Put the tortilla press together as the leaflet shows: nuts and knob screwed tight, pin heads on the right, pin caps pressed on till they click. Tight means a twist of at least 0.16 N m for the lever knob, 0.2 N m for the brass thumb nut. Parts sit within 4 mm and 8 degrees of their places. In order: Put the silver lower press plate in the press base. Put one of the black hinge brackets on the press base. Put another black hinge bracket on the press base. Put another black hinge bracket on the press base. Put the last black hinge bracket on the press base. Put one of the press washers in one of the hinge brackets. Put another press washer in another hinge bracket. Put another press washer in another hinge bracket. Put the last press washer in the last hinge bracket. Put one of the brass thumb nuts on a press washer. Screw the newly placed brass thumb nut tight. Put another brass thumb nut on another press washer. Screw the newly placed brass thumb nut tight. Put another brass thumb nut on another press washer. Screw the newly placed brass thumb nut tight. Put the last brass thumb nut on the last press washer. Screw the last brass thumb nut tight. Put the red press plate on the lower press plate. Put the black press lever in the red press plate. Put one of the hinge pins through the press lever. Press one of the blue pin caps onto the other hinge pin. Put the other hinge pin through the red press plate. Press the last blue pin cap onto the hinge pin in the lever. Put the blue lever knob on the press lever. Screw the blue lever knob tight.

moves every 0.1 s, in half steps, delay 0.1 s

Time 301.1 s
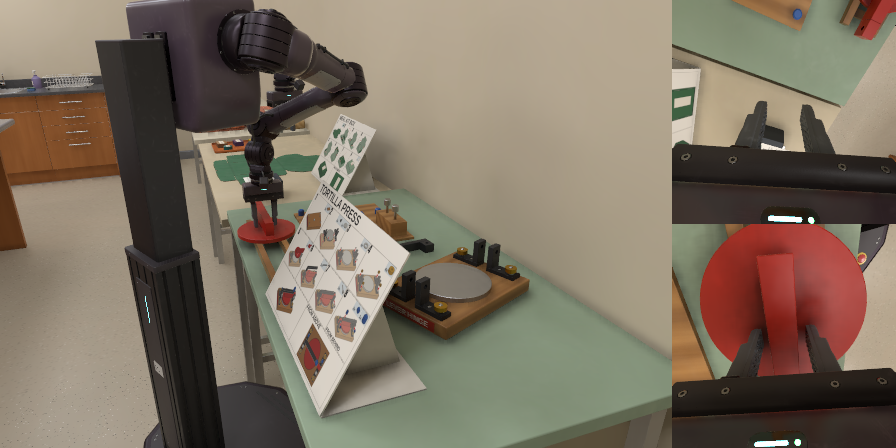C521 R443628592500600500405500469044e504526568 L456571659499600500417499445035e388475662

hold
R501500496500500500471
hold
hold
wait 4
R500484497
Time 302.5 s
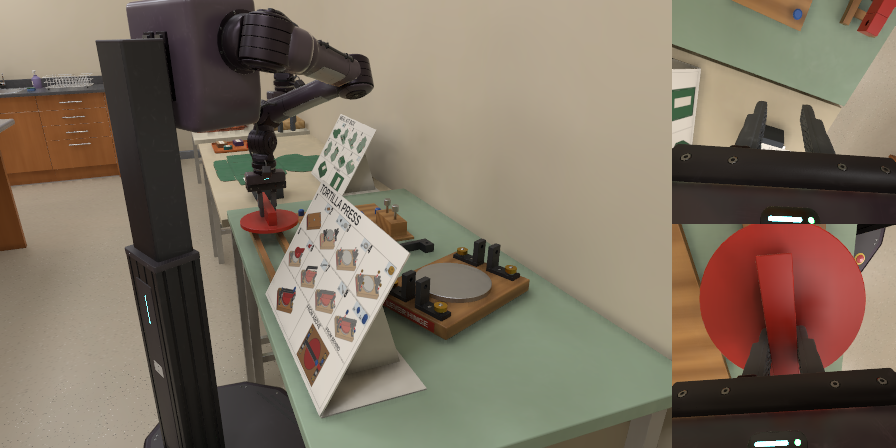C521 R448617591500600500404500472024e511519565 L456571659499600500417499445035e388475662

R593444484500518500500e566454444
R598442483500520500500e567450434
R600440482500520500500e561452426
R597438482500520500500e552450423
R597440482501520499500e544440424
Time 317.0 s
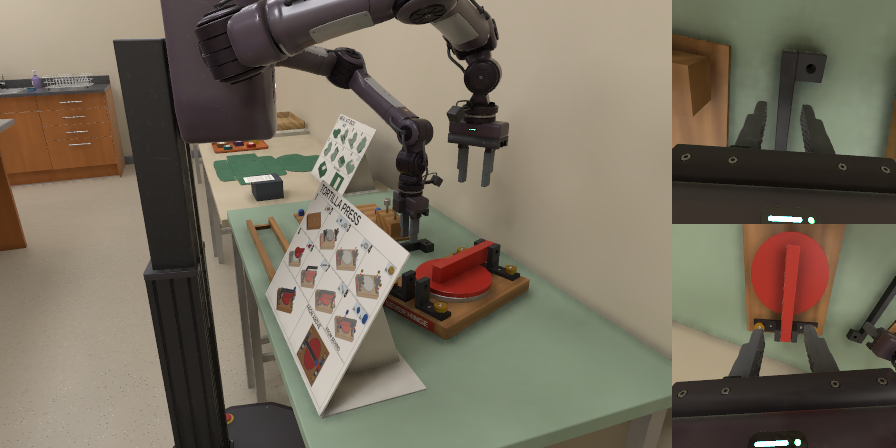C521 R570572503500600499425500566042e527479446 L546633564500600500540500408035e503521606

L498528500
L500512500
hold
hold
L496498500500500498465
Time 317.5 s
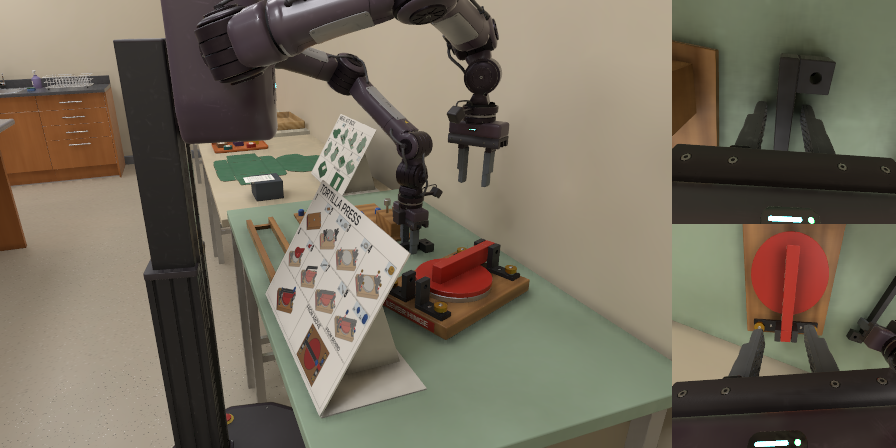C521 R570572503500600499425500566042e527479446 L546638564500600500540500408035e503522604

hold
L498498500500500500500
hold
hold
hold
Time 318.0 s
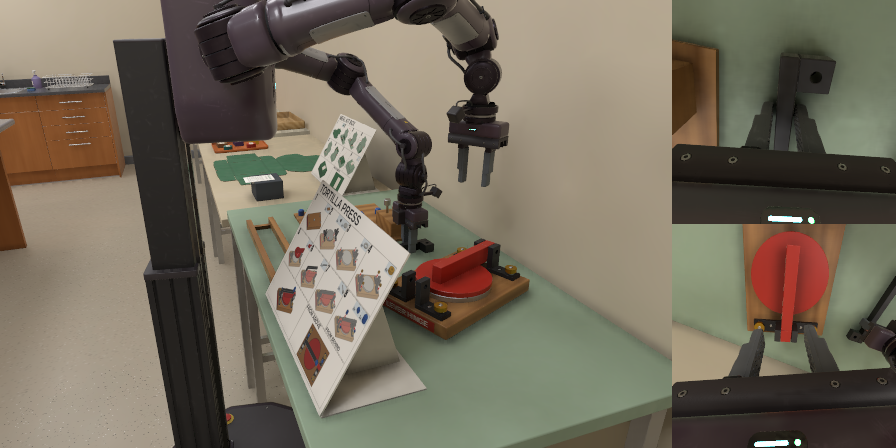C521 R570572503500600499425500566042e527479446 L546638564500600500540500408016e503522604

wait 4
L498498498
hold
hold
hold
L498486500
L498474500
L498466498500498500500
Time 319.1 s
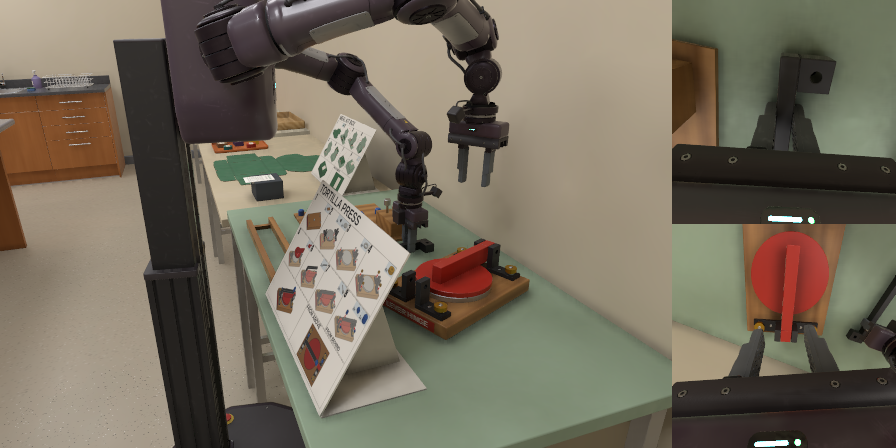C521 R570572503500600499425500566042e527479446 L546637564500600500540500408016e503522605

L497464494498494500500
L491468485494488497500
L488476479492482497500
L486482477490474495500
L482486474488468495500
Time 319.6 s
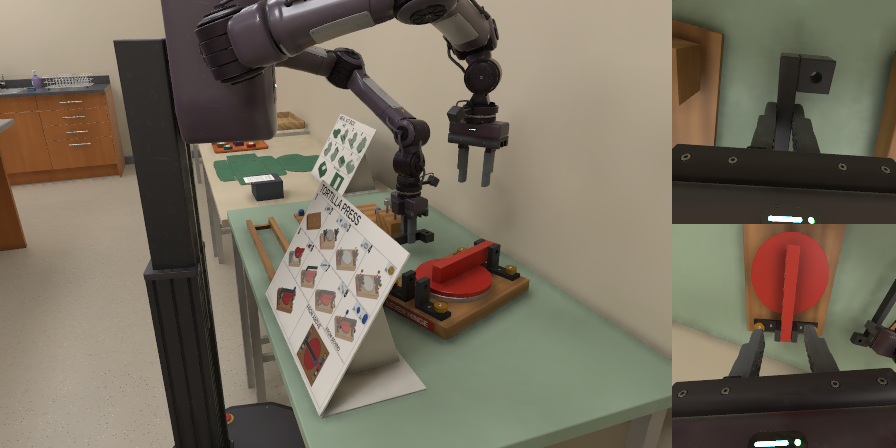C521 R570572503500600499425500566042e527479446 L545629560503600496550495413016e501519610

L480488476486464495500
L482488476484462494500
L484486476482462496500
L484488476480462496500
L484488476480462496500
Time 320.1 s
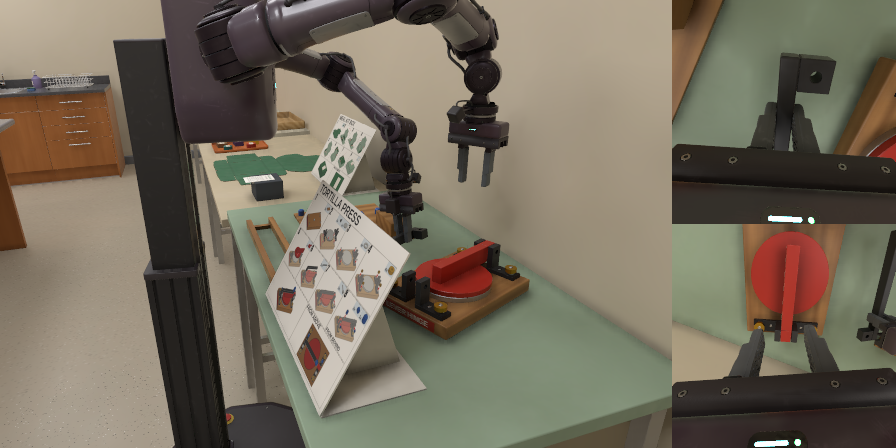C521 R570572503500600499425500566042e527479446 L541626553512598485576481438016e494523618

L482488478480462498500
L482488478480462500500
L484488478480462500500e476510518
L484486476478464500500e476508518
L484486476478464502500
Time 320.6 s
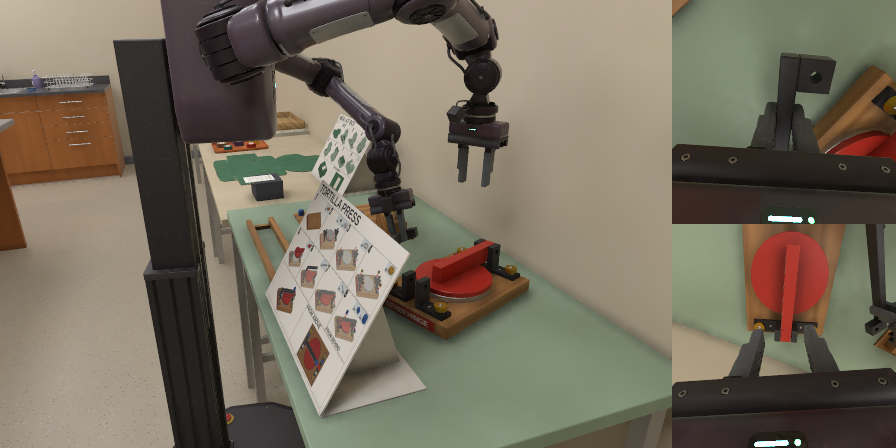C521 R570572503500600499425500566042e527479446 L537624548521595475591472471016e487526623

L484488476476464502500
L484488476476464502500
L484486476476466504500
L486484477473466505500
L486486475473466505500
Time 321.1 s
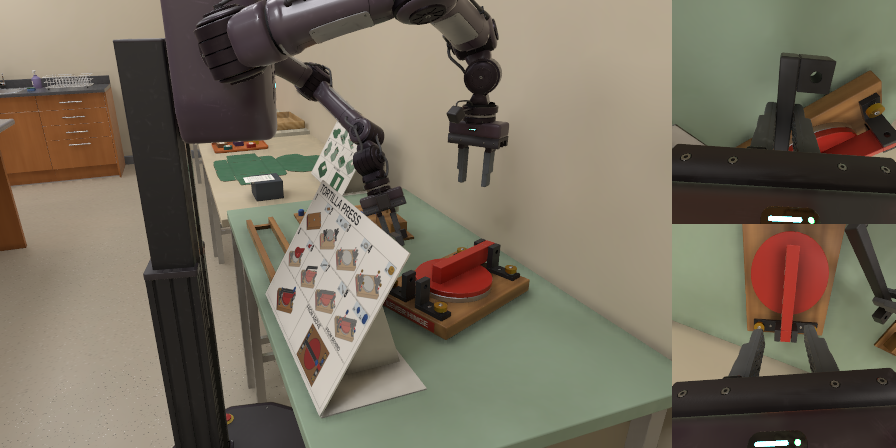C521 R570572503500600499425500566042e527479446 L534621541531587463595472514016e477530629

L487486473473468505500
L488486475473468507500
L490486475471468507500
L493486473471470507500
L493486473471470509500e488510501
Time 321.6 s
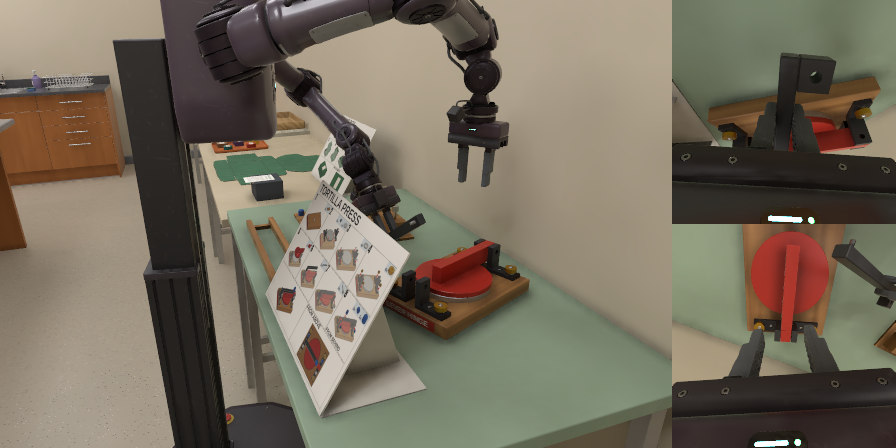C521 R570572503500600499425500566042e527479446 L531618534539579452586487549016e470535630

L495484473471470511500
L495484471471472511500
L495484471469474511500
L497484472469474511500
L501486474469474511500
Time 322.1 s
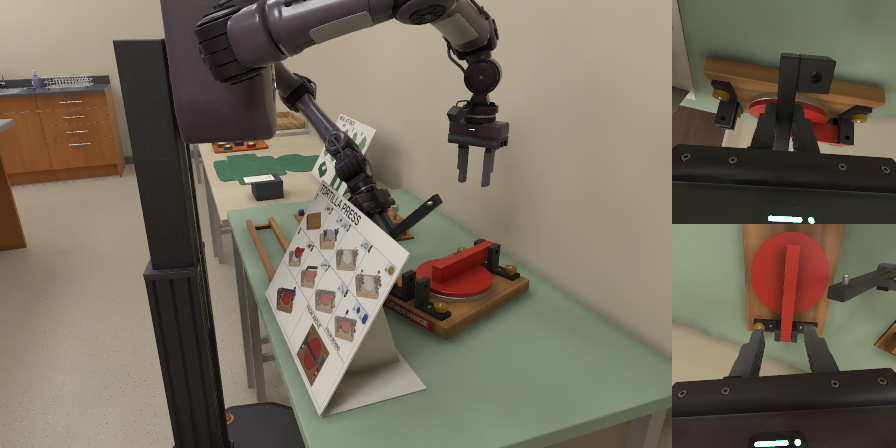C521 R570572503500600499425500566042e527479446 L530614527546568443569513571016e466539630

L501484472469474513500
L501486472468476515500
L503484472467478513500
L505486472466478515500
L505484472466478515500
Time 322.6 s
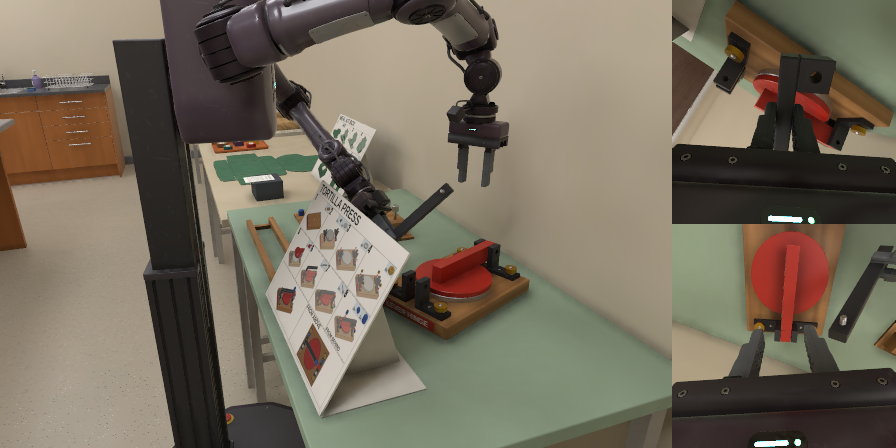C521 R570572503500600499425500566042e527479446 L531611520551557436550541576016e463543627

L505484474466480515500
L505486474466482515500
L505486474466482517500e498518484
L507484475466482517500
L507484475466484517500
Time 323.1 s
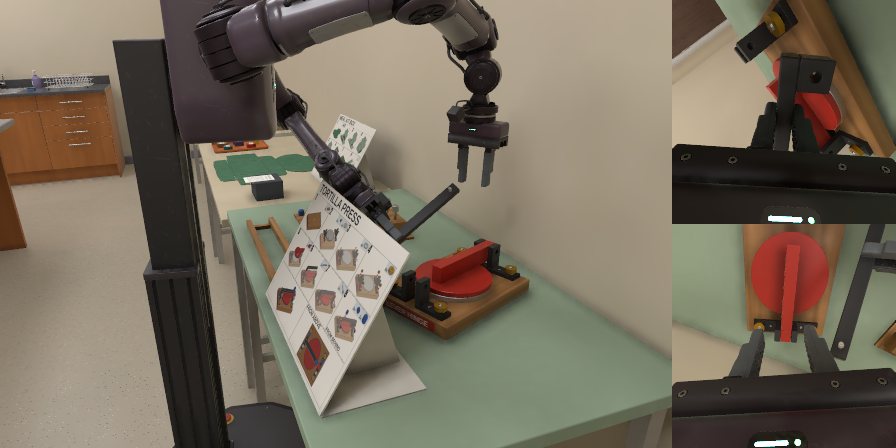C521 R570572503500600499425500566042e527479446 L534607512557542429524574563016e460550622

L505484474464486517500
L505486474464488519500
L507486473464488519500
L509484475466488517500
L505484470468492517500
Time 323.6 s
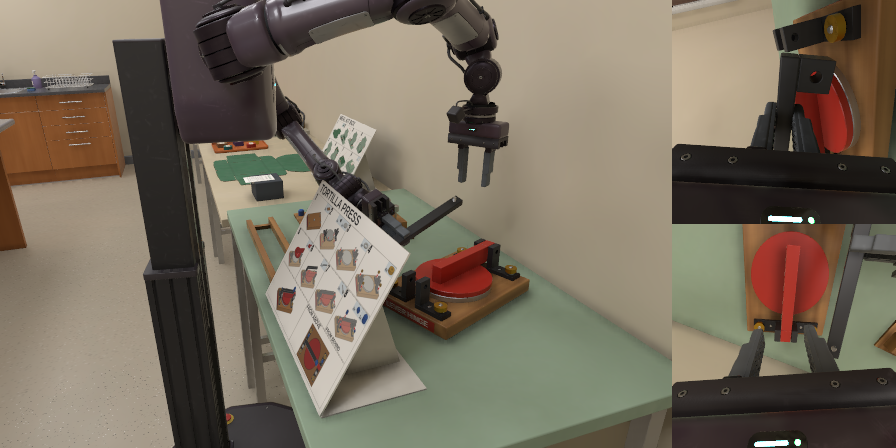C521 R570572503500600499425500566042e527479446 L537604505561527425502593536016e457557616

L505482468473494513500
L503484468477494512500
L501484470485496507500
L499488474494498503500e510508483
L497492486
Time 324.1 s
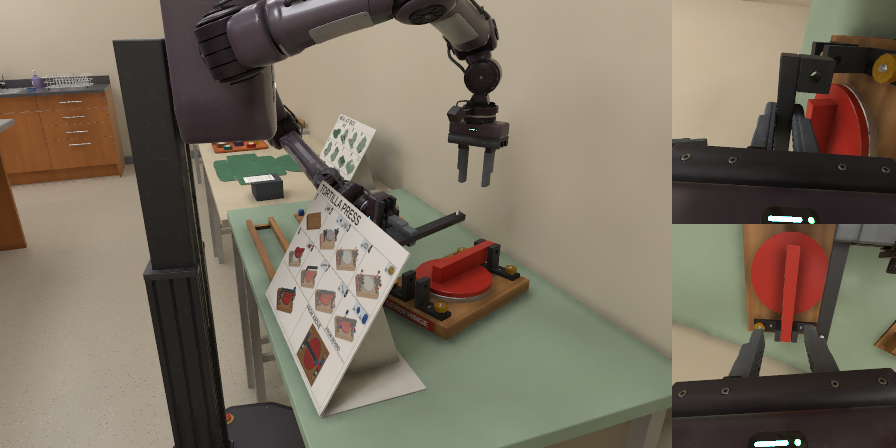C521 R570572503500600499425500566042e527479446 L538600497562518424490598515016e457562609

hold
hold
hold
hold
L507498489498500498500
L516498478
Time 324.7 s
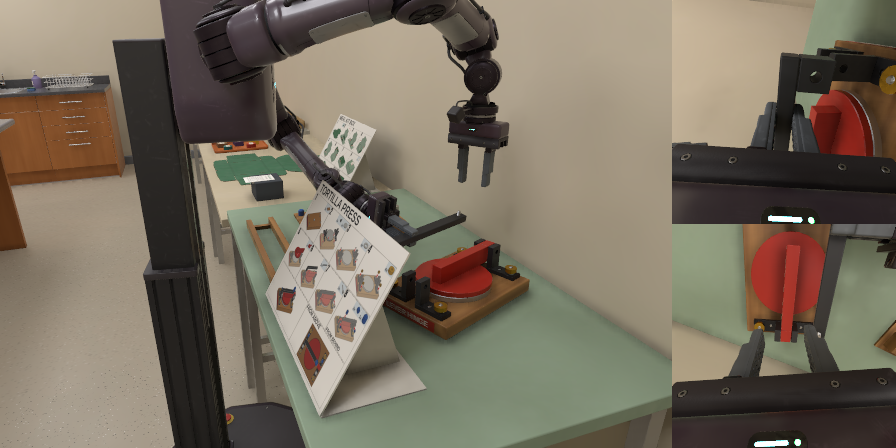C521 R570572503500600499425500566042e527479446 L538600496562518424489598514016e457562609

L523496468
L528498465
L528498463
L523502466
L514508479
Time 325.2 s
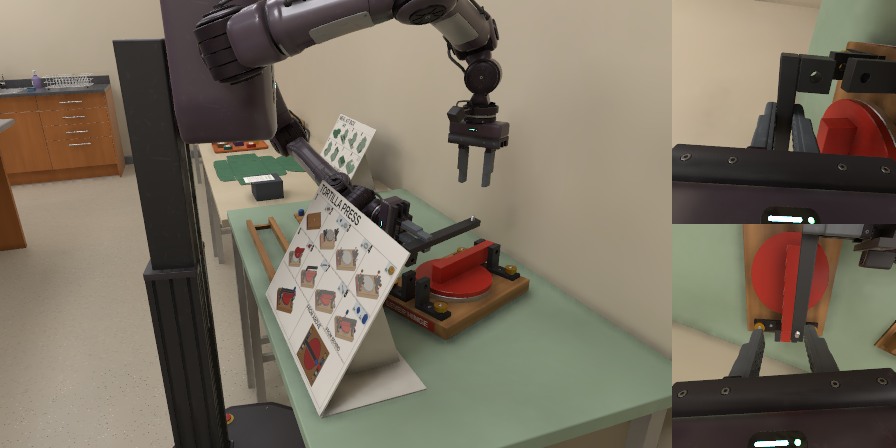C521 R570572502499600499425500566042e527479446 L546600486562517423490599513016e463565599

L507512491
L500512498
L498512502
L498508502e509498495
L498504500
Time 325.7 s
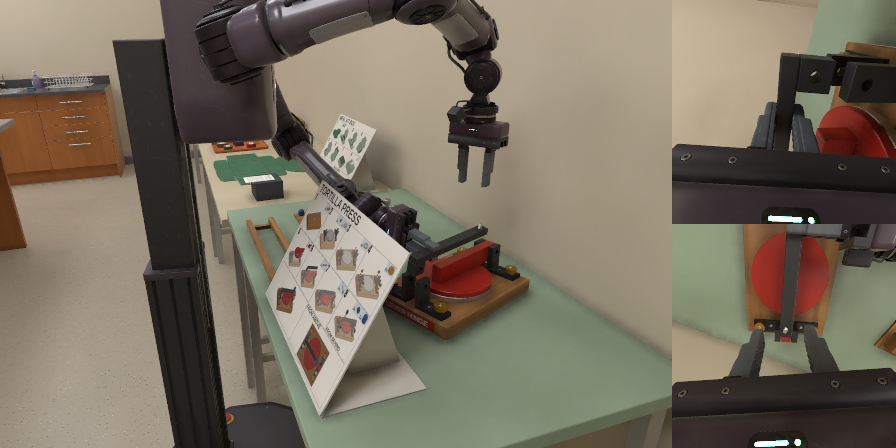C521 R570572502500600499425500566042e527479446 L548604484562517423490599513016e464566596

L498502498
L500500498
L500498498
L500500498
L498502500498500498500
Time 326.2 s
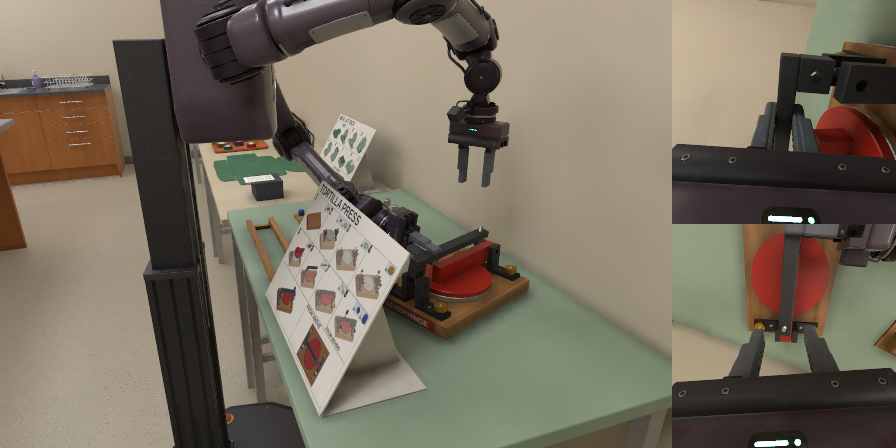C521 R570572502500600499425500566042e527479446 L548605483562517423490599513016e465566595

L498502502496500496500
L496504504493500493500
L496506504491500491500
L493508505489500489500
L493508505487500489500
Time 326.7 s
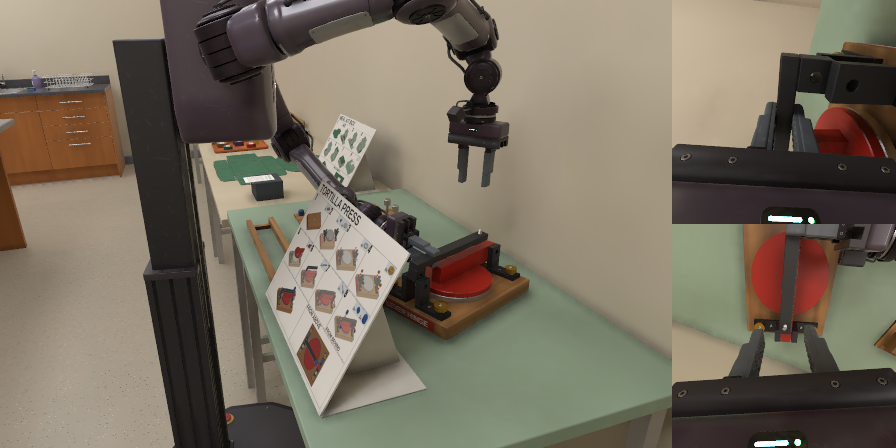C521 R570572503500600499425500566042e527479446 L548607484562510423494599508016e464567593

L494512503
L496514502
L498512502500500498500
L498508502
L498504502
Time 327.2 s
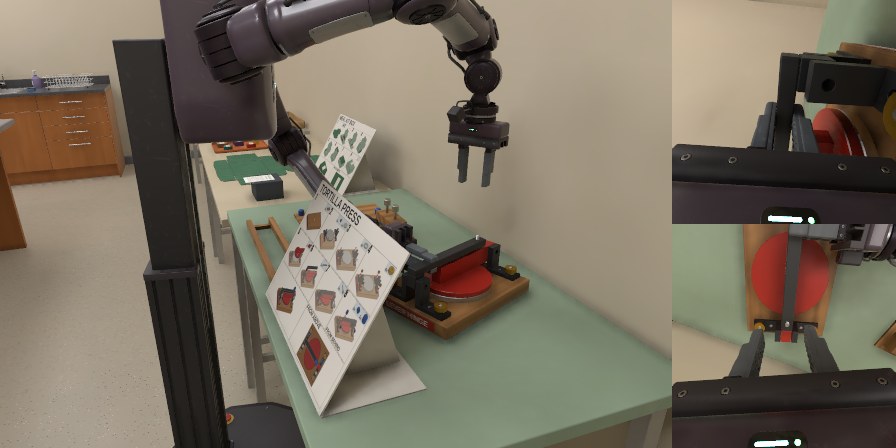C521 R570572502500600499425500566042e527479446 L548611485563503422499600503016e462568589

L496502500
hold
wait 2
L498498504
L500498504500500500512
L498500504
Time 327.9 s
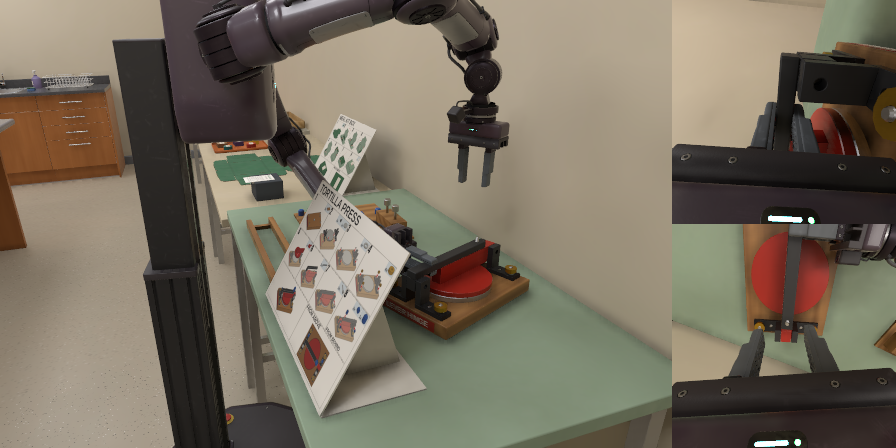C521 R570572502500600500425500566042e527479446 L547612485563503422499600502016e462568589

hold
hold
hold
hold
hold
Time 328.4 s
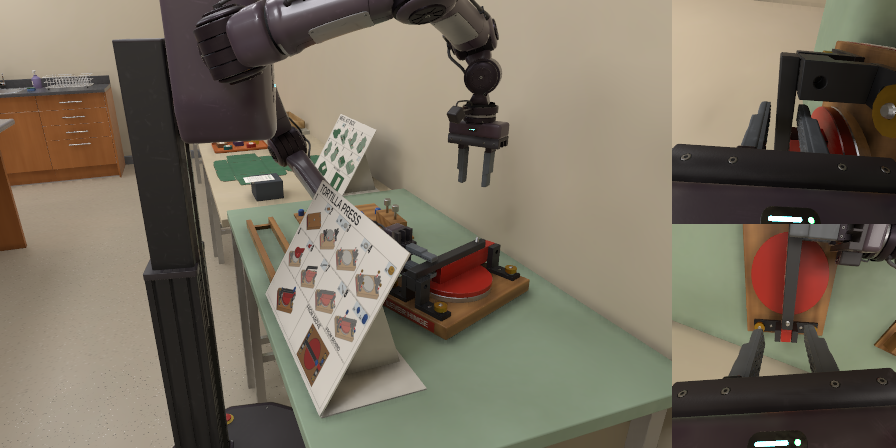C521 R570572503500600499425500566042e527479446 L547612485563503422499600502028e462568589

hold
L488498515
L477496530
L468496539
L468492541e484490543
L476484536500500500500e492488539
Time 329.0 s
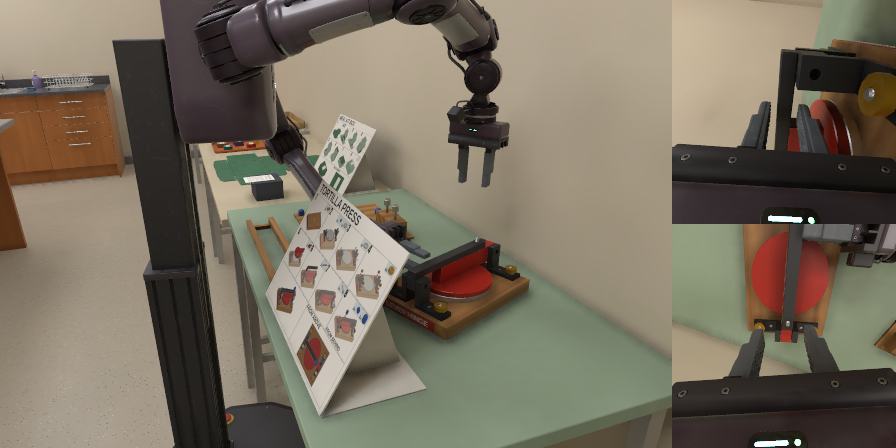C521 R570572502499600500425500566042e527479446 L543612490563503422499600503028e459568595

L493476531502500500500
L511480549508500503500
R498500502500500500492 L525488575515500508500
R490506515 L537496594525500511500
R483512534502500498500 L544498603533502513500e527440573
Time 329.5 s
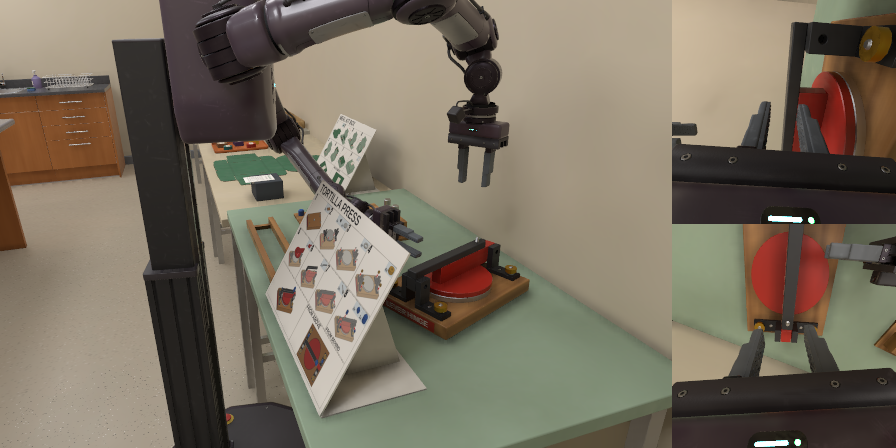C521 R570572503499600500425500566042e527479446 L543608504563510423495599509028e457562609

R472524560507500493500 L548498607537504516500e533434568
R464536581513500487500 L548500607538504518500e533434555
R459544592518500482500 L546500607538504518500e532436545
R458544598522502478500 L541498609538506518500e533440535
R456544602524502478500 L535498612538506518500e531442529
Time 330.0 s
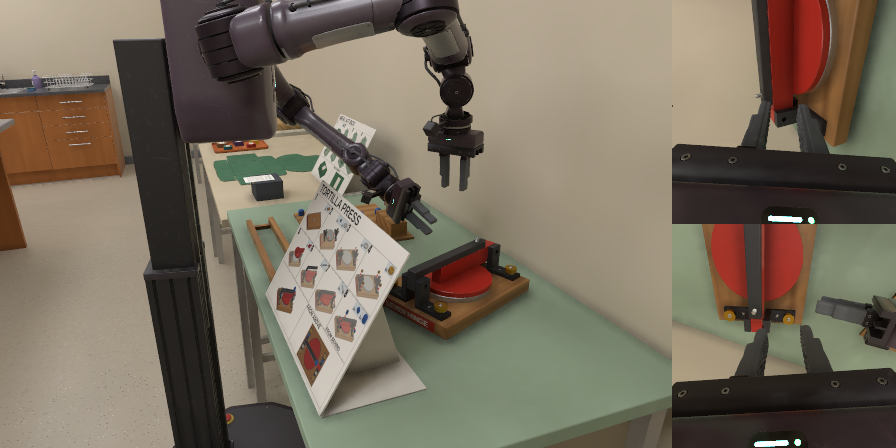C521 R561581523510599510425501566034e530487451 L557608537555548432480587545028e465541628

R458542602524500478500 L527498615538506518500e530446523
R458544602524500476500 L512498618538508520500e524448520
R458544602526502476500 L498496620536508520500e518452518
R456542602526502476500 L484496619536508520500e513454515
R456540600524500476500 L470496618538508522500e511458513
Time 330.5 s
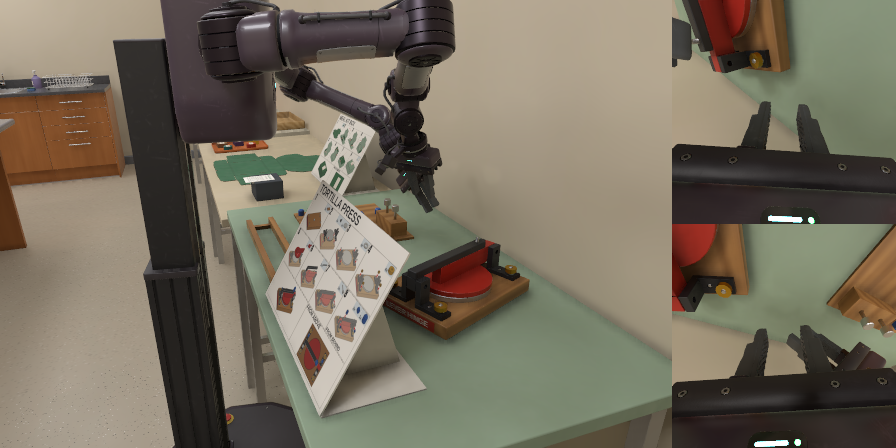C521 R550593549528591530426501567034e531497460 L561607566542575449471564571028e468529634

R456542600524500476500 L456496614538510522500e507462513
R458542600524500476500e485558575 L447496611536510524500e503466510
R460538595520500480500e478552576 L439496609536510524500
R461534585516500485500e473548574 L437496608534512523500
R470528561511500491500 L435494606532512523500
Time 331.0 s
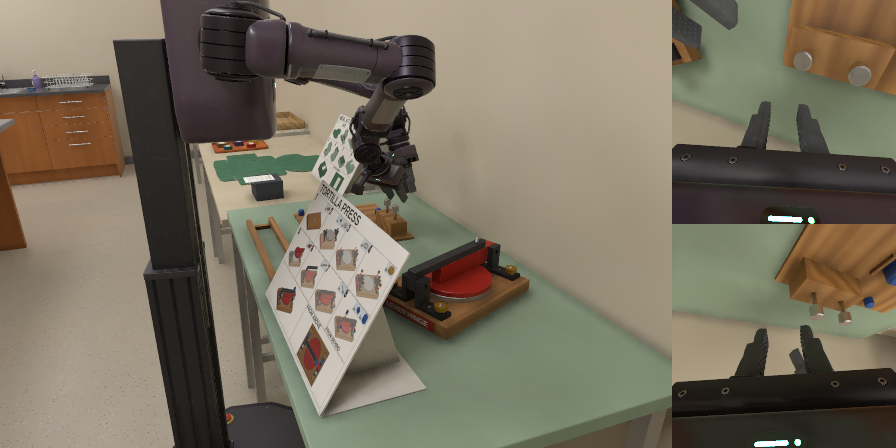C521 R537605579545574549426500568034e526514483 L547606602518596478468526591028e466517639

R480518538 L437492604532510523500
R492508515502500498500e489522513 L444494599524508518500
L453494590517506514500
R500498496500500498500 L469494569
L484496545504502502500
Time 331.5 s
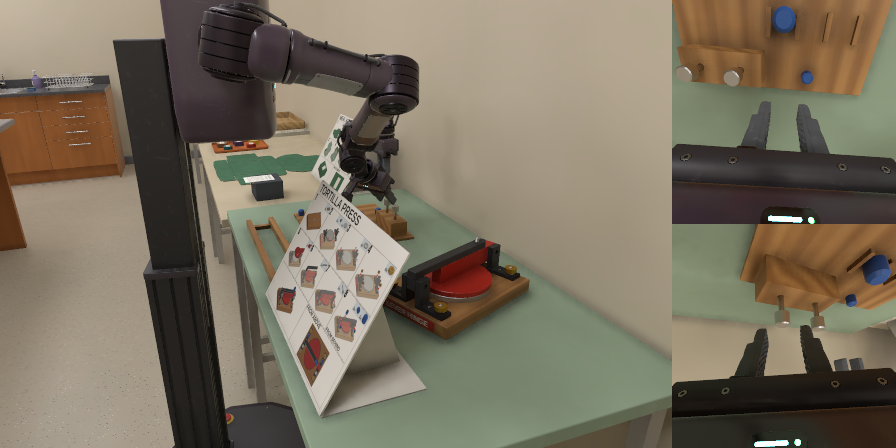C521 R533609587548571552427500568034e523518487 L532604629500600499472501596028e462512642

L492498521
hold
hold
L498498496
hold
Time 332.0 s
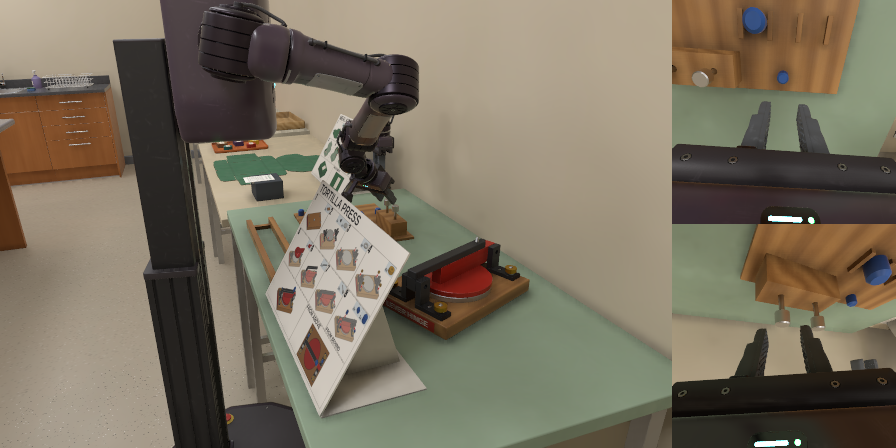C521 R533609587548571552427500568034e523518487 L531604634500600500473500596028e461512642

hold
R500500496 L498498496
hold
hold
hold
R505506507e494516503
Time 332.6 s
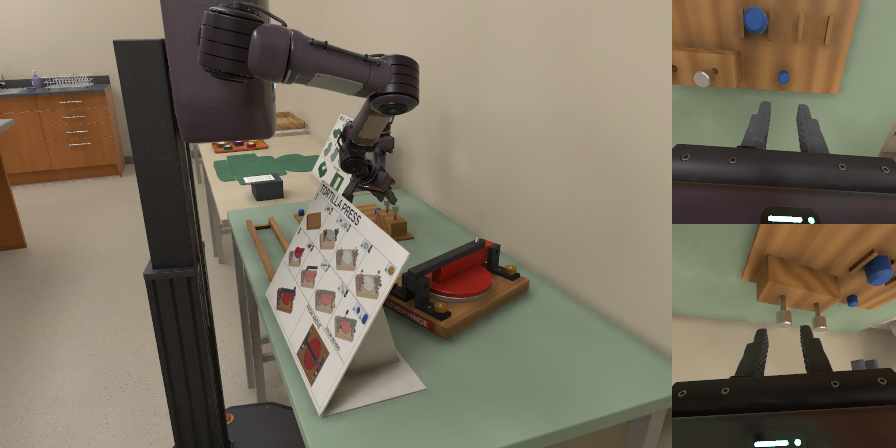C521 R534609587548571552427500568034e523518487 L531604633500600500473500596028e461512642

R515514516e490528503
R520524520e485530513
R524530522e480532518
R520528520e480530518
R513520513e483524512
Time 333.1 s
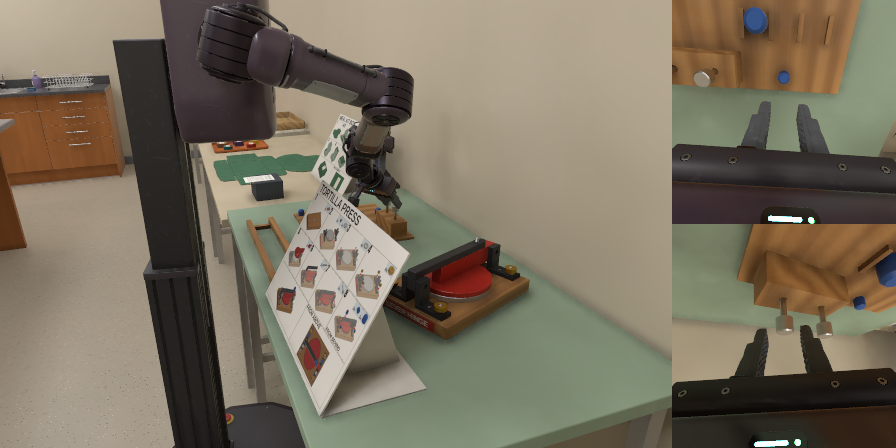C521 R538614591548571551427501568034e520525489 L531604633500600500473500596028e461512642

R504508504
hold
R498498498
R500498498502500500466
hold
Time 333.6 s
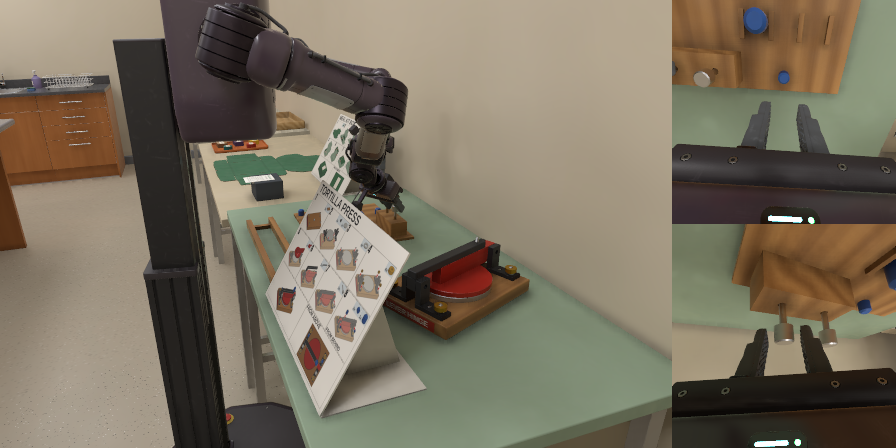C521 R540617594548571552427500568034e518528490 L531604633500600500473500596028e461512642

hold
hold
hold
hold
hold
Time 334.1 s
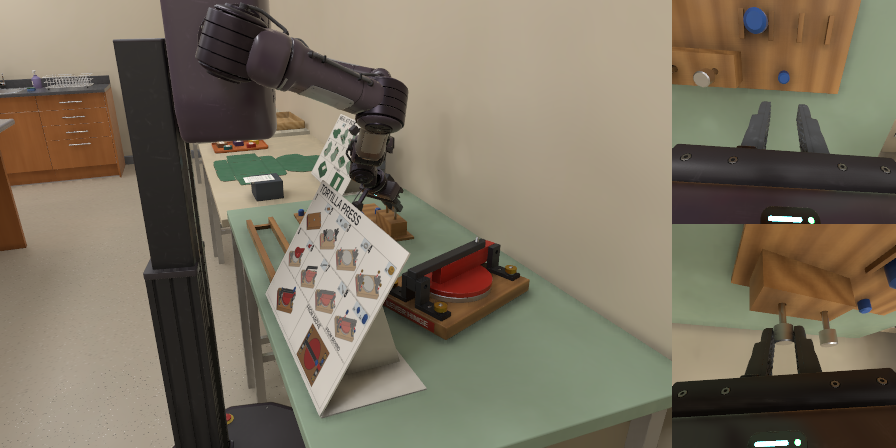C521 R540617594548571552427500568019e518528490 L531604633500600500473500596028e461512642

hold
R498482498
R498466498
R498452498
R496448496
R498442496e513476493
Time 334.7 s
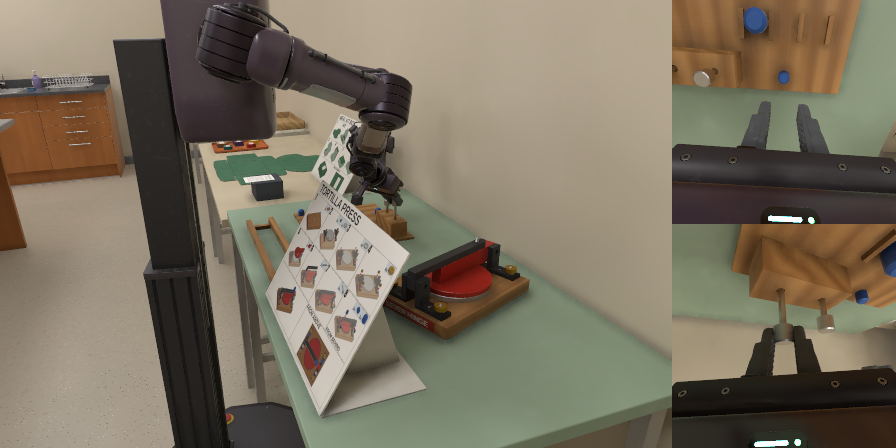C521 R540611594548571552426500568019e520526488 L531604633500600500473500596028e461512642

R499442494500502502500e513474491
R503450474504502504500e517480470
R505464448507504509500e522486442
R508482414512510519500e523494408
R511492393517516530500e518500381
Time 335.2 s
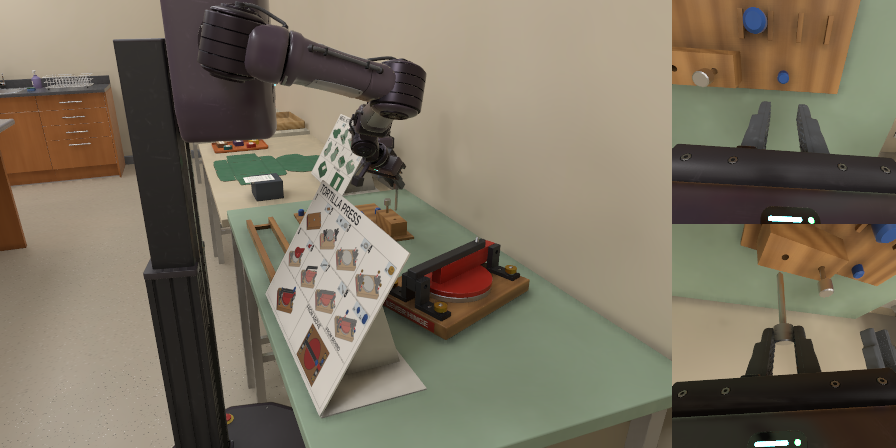C521 R541597586545572553429493570019e527520473 L531604634500600500473500596028e461512642

R510498382521520536500e507502370
R507500384522520540500e493502369
R507502386522522542500e479504371
R507502384520522544500e468500378
R507500384518522544500e461494388
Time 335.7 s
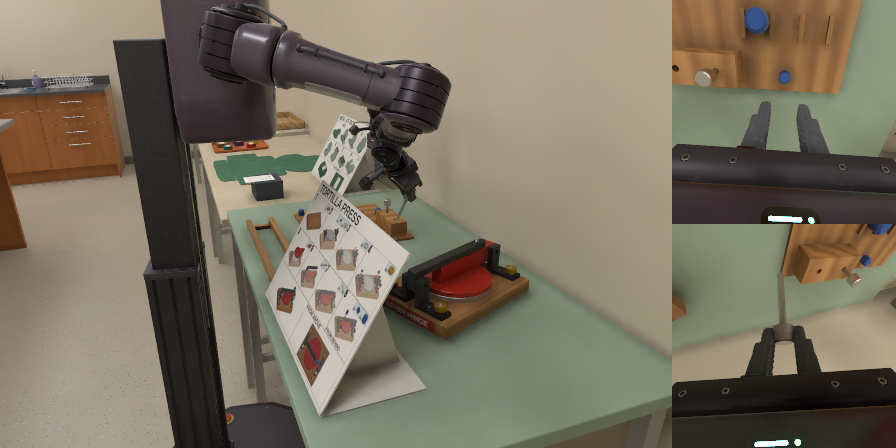C521 R545597554529575559453457577020e524520437 L531604633500600500473500596028e461512642

R509500384516522544500e456490399
R510500382514524546500e453486411
R508500382511524547500
R507498384509522547500
R508500382507522547500
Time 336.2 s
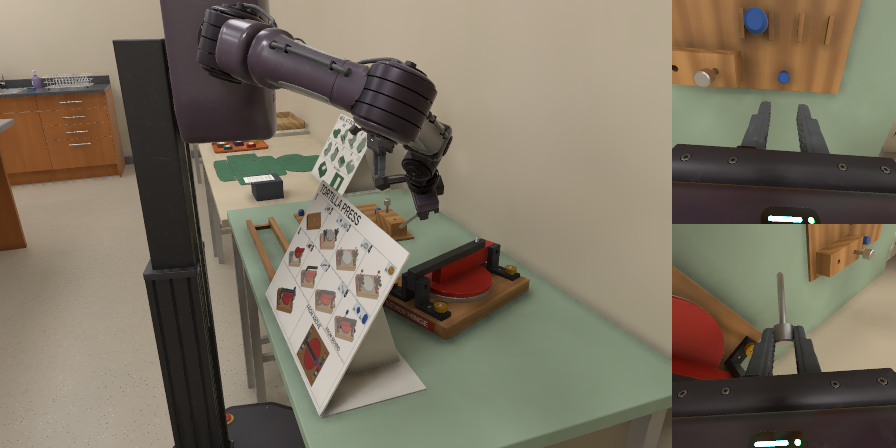C521 R548597523510576564494436576019e511516412 L531604633500600500473500596028e461512642

R510500382505522547500e468480461
R510500382503522547500
R510498382501522546500
R507498384499522548500
R509500384497522548500
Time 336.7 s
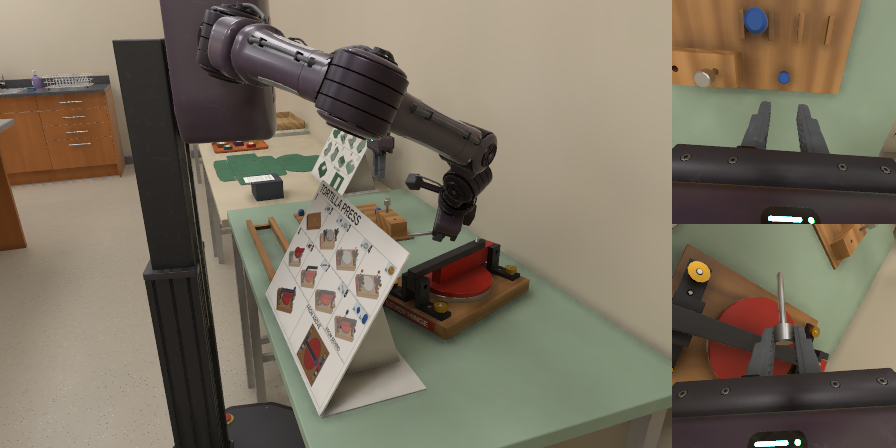C521 R552597491490574567538441571019e503511402 L531604633500600500473500596028e461512642

R509506384497522548500e519490510
R509524390495520546500
R510544400494516542500 L498498500
R505570426493512531500
R502582456494508521500
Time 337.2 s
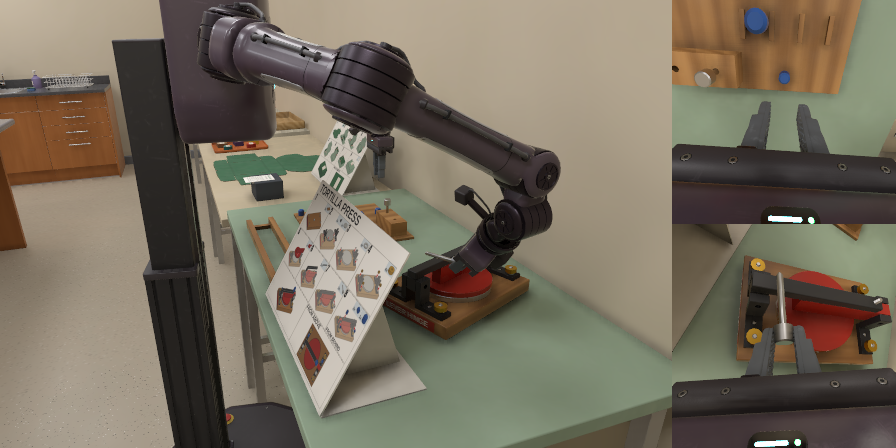C521 R555602463473569567569465563019e508511407 L531604633500600500473500596028e461512642

R498572478495504512500
R499548492
R496524498
hold
hold
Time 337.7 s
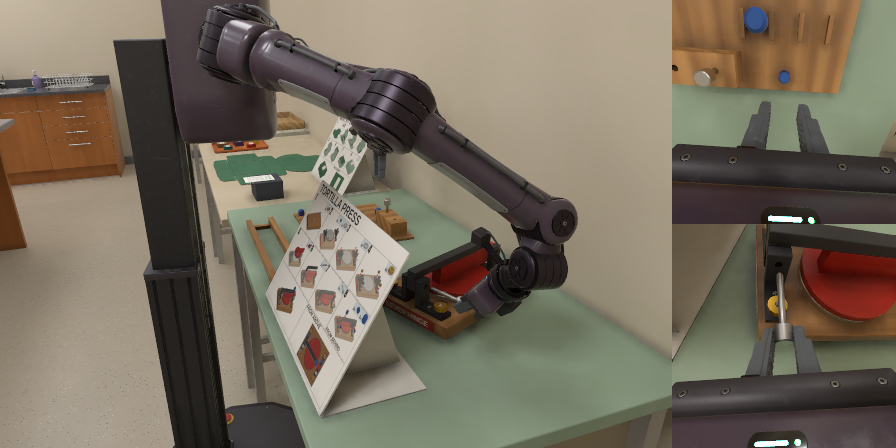C521 R556618457469568566575475561019e515520418 L531604633500600500473500596028e461512642

hold
R498498502
hold
R496498504
R496498504
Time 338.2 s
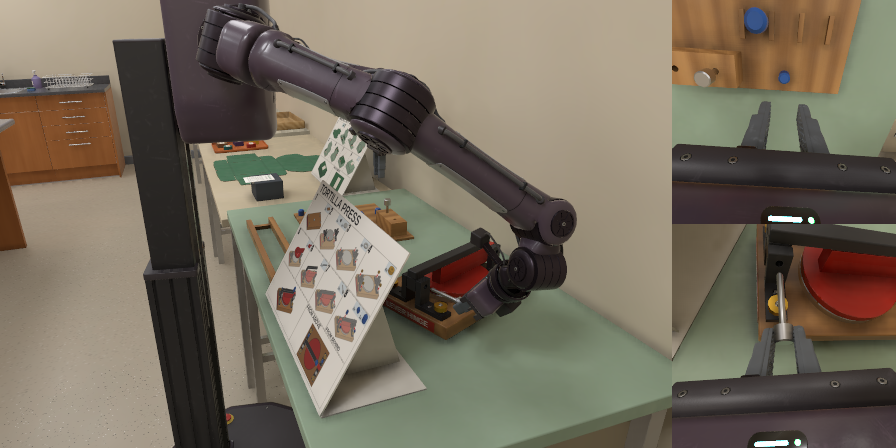C521 R556618457469569566575475562019e515520418 L531604633500600500473500596028e461512642

R496498502
hold
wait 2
R494498503
R491500507502500500500
R491500507
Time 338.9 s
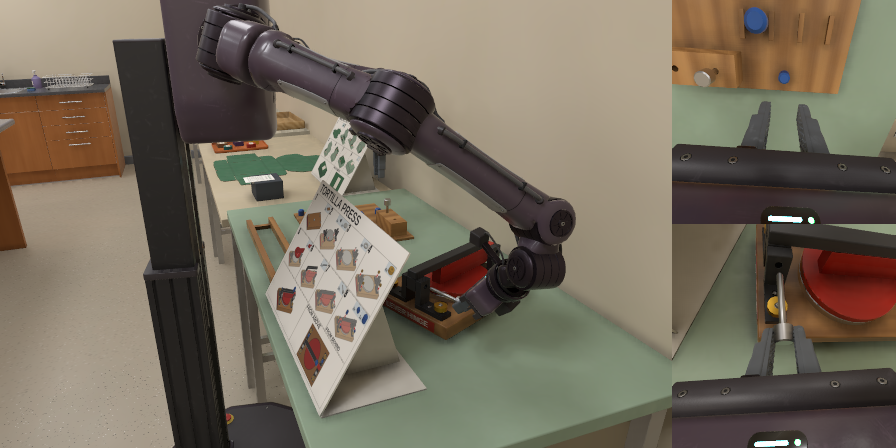C521 R555618458469569566575475562019e515520418 L531604633500600500473500596028e461512642

R489498509
R489498509
R489498507
R489498509
R491498509
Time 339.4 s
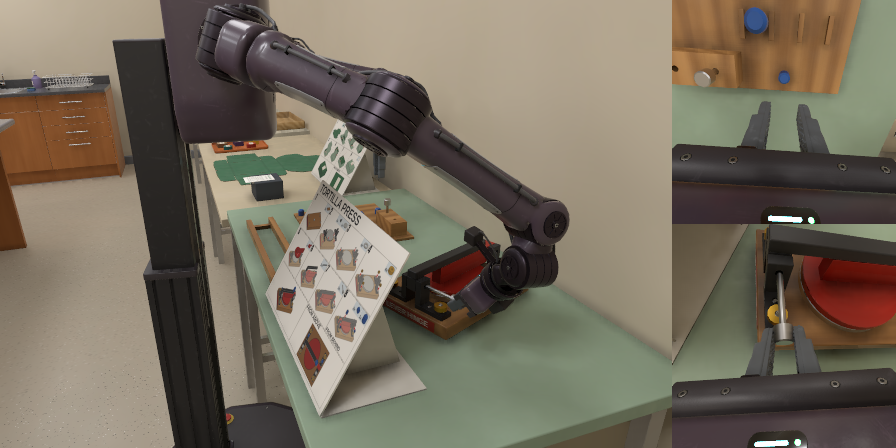C521 R553618460469568566575474561019e513520416 L531604633500600500473500596028e461512642

R491498509
R491498507
R489498507
R489498509
R491498509
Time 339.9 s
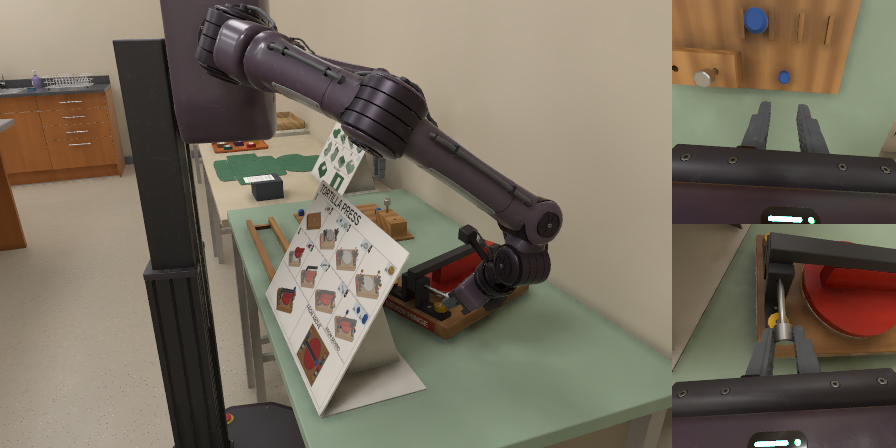C521 R551618463469568566575474561019e511521414 L531604633500600500473500596028e461512642

R491498509
R489498507
R489498509
R491498509
R491498509
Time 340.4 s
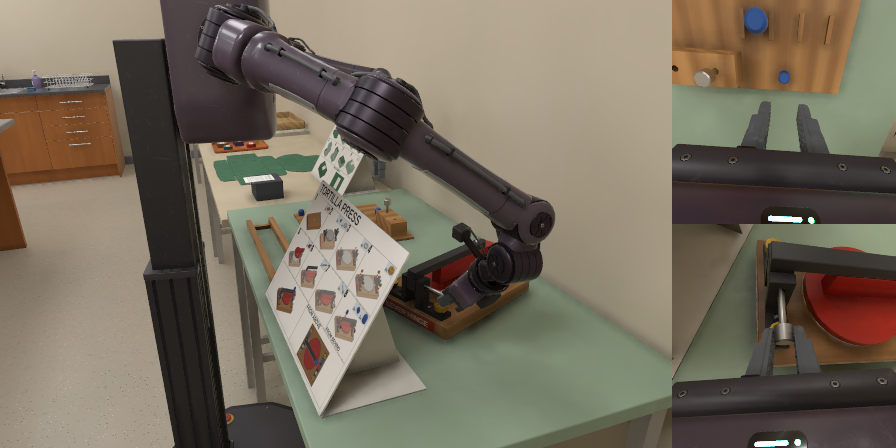C521 R550618465469568566575474561019e510521413 L531604633500600500473500596028e461512642

R491498507
R491498507
R489498509
R489498509
R489498507
